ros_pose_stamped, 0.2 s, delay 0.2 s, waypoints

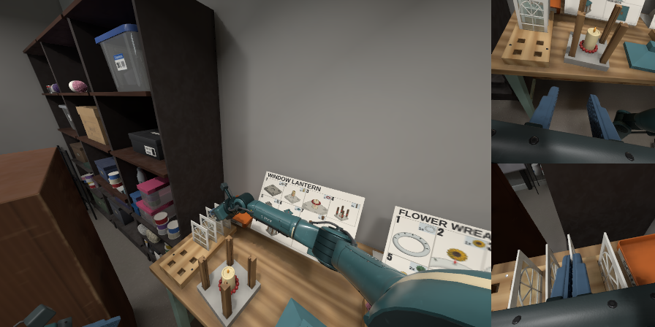R 707 -175 145, 72 39 -58, 50 -87 4, 2. L 402 131 149, 28 -77 -57, -94 -34 -1, 42. Base. Head -26 23. Camera 112 -41 629, 83 -41 -39, -44 -90 0
right_pose: {position: {x: 0.7066, y: -0.1753, z: 0.1450}, orientation: {x: -0.856, y: -0.237, z: -0.449, w: 0.102}}
right_gripper: {position: 0.0023}
left_pose: {position: {x: 0.4017, y: 0.1313, z: 0.1490}, orientation: {x: 0.724, y: -0.511, z: 0.380, w: 0.264}}
left_gripper: {position: 0.0423}
base: {forward: 0.0000, left: 0.0000, turn_left: 0.000}
head: {pan: -0.460, tilt: 0.399}

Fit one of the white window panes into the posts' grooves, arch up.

right_pose: {position: {x: 0.7058, y: -0.1745, z: 0.1817}, orientation: {x: -0.853, y: -0.240, z: -0.451, w: 0.106}}
right_gripper: {position: 0.0003}
left_pose: {position: {x: 0.4016, y: 0.1313, z: 0.1490}, orientation: {x: 0.724, y: -0.511, z: 0.380, w: 0.264}}
base: {forward: 0.0001, left: 0.0001, turn_left: 0.000}
